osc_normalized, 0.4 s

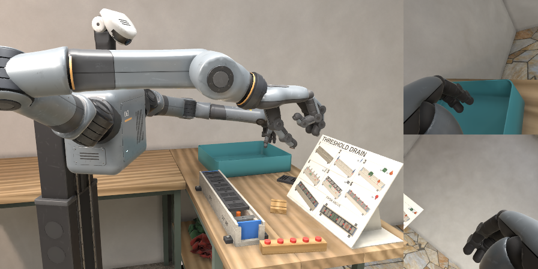R 585 -345 426, 45 22 -87, 79 37 50, 31, tips 17 23 124, 26 71 124, 6 70 124, -13 40 66. L 593 677 162, 1 1 -100, -35 -94 -1, 90, tips 16 7 123, 28 -100 125, 6 -100 124, -13 -40 66. Base. Camera 480 -1001 565, -13 97 -21, 99 14 0

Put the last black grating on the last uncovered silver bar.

[0.003, 0.000, 0.003, 0.000, 0.000, 0.000, 0.35, 0.000, 0.000, 0.000, 0.000, 0.000, 0.000, 0.000, 0.000, 0.000, 0.000, 0.000, 0.000, -0.003, 0.001, 0.002, 0.000, 0.000, 0.000, -0.88, 0.000, 0.000, 0.000, 0.000, 0.000, 0.000, 0.000, 0.000, 0.000, 0.000, 0.000, 0.000, 0.000, 0.000, -0.253]
